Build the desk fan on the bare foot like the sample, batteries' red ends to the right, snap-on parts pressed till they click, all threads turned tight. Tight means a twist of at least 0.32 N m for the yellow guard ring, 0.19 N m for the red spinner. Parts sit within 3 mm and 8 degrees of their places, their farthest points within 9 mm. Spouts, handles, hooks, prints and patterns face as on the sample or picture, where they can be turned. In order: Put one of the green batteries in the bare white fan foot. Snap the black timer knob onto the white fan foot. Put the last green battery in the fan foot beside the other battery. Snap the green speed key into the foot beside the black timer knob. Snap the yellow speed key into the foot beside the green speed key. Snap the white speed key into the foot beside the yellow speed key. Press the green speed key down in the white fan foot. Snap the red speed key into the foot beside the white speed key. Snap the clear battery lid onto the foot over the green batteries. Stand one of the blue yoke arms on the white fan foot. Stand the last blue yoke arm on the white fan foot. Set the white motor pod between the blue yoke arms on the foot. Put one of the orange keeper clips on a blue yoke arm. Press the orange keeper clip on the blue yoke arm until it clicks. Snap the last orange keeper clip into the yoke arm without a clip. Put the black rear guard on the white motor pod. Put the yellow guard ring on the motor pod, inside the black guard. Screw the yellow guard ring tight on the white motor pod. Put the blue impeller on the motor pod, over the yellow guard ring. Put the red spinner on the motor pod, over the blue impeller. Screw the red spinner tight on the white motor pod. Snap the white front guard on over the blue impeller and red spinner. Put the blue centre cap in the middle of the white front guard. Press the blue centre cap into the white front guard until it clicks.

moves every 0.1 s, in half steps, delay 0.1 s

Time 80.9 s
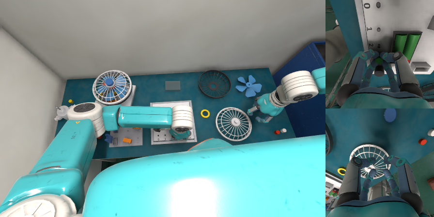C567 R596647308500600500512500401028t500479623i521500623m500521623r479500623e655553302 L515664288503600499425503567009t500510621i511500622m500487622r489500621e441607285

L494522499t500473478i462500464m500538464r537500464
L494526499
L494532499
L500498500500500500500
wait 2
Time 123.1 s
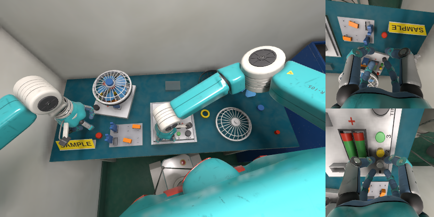C567 R500660288498600499435498424033t500477623i522500623m500523623r478500623e564583313 L428628289500600500440500420035t500525623i524500624m500476623r476500624e391567228

R562472502t500505498i492500497m500491497r508500497
R571490502501500498500t500501500i499500500m500499500r501500500
R553506502t500505498i492500497m500493497r508500497
R527512500501500498500t500498501i501500501m500501501r499500501
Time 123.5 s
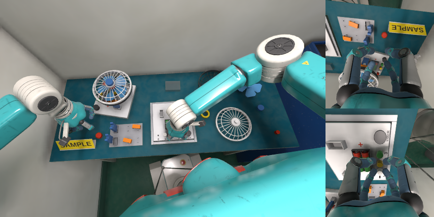C567 R513656289499600500435499424026t500480622i519500622m500518622r482500622e573579319 L429627289500600500440500420035t500525623i524500624m500476623r476500624e391567228

R508508497t500499501i503500501m500503501r497500501
hold
hold
hold
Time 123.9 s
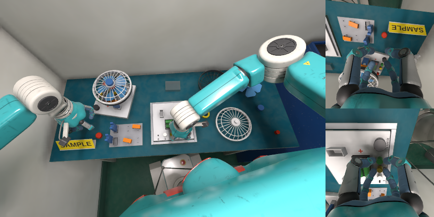C567 R515658289500600500435500424028t500479623i520500623m500520623r480500623e576580319 L428627289500600500440500420035t500525623i524500624m500476623r476500624e391567228

hold
R501508498
R501518498502502501500
R501522498
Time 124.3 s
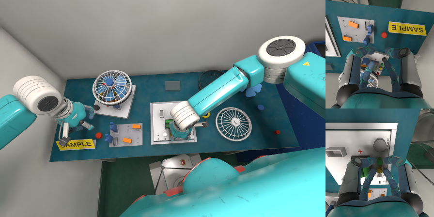C567 R515658289500600500435500424028t500479623i521500623m500521623r480500623e575580319 L428627289500600500440500420035t500525623i524500624m500476623r476500624e391567228

R501520498502500501500t500504500i497500500m500497500r503500500
Rt500511500i489500500m500490500r510500500
R501502498t500508496i488500495m500489495r512500495
Rt500502500i498500500m500498500r502500500
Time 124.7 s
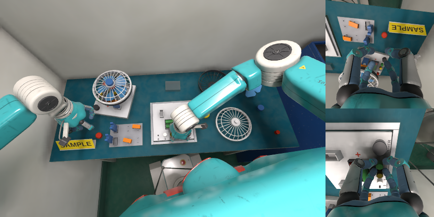C567 R515663289500600501434500425017t500485623i516500623m500516623r484500623e575583318 L428627289500600500440500420035t500525623i524500624m500476623r476500624e391567228

Rt500501500i499500500m500499500r501500500
Rt500513494i482500491m500483492r518500491
Rt500525484i467500475m500468476r533500475
Rt500530476i461500463m500463465r538500464
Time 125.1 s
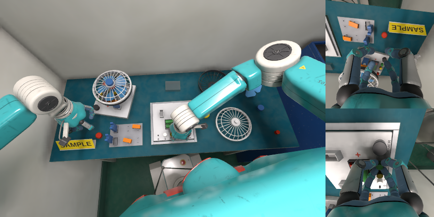C567 R515663289499600501434500425012t500487622i513500622m500512622r488500622e575583318 L429628289500600500440500420035t500525623i524500624m500476623r476500624e391567228

Rt500528478i463500466m500465467r536500466
Rt500527479i464500468m500466469r535500468
Rt500526480
Ri465500469m500466470r535500469
